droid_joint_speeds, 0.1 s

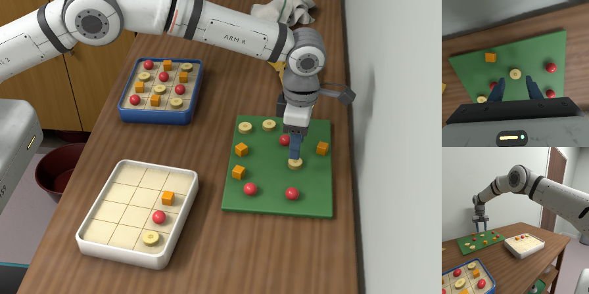R joints -8 59 52 0 70 15, 774 94 70, -1 -1 -100, -13 -99 1, 45. Torso joints 494. Base. Camera 756 -776 840, -12 74 -67, 99 13 -3

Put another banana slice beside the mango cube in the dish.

[0.00, 0.01, 0.02, 0.00, -0.03, 0.00, 0.59, 0.000, 0.000, 0.000, 0.00]
